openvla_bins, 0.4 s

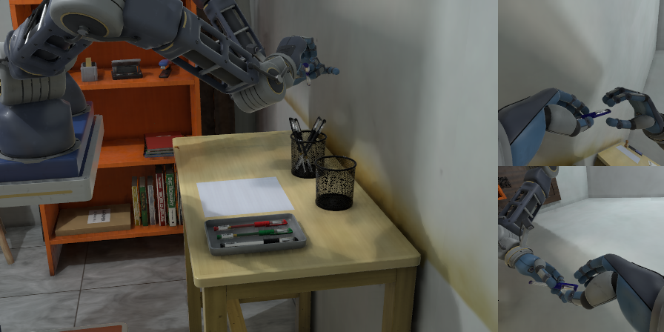R 107 -206 1217, 48 17 86, 11 -98 14, 24, tips 13 21 105, 18 57 105, 3 58 106, -11 58 102. L 120 -197 1274, -2 38 -92, -91 37 17, 3, tips 15 -34 104, 18 -51 103, 3 -48 101, -11 -98 99. Camera 557, -1 -93 -36

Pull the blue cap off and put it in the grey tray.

131 131 137 137 132 168 75 128 128 128 128 128 128 128 128 128 128 128 128 128 128 128 128 128 128 0 128 128 128 128 128 128 128 128 128 128 128 128
